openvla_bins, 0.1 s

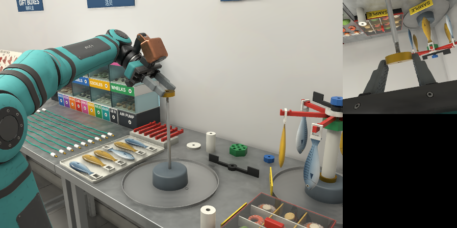R -16 -72 931, 72 64 -28, 55 -28 79, 45. Base. Camera 528, -3 -95 -31

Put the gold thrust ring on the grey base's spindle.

128 130 129 128 127 128 83 128 128 128
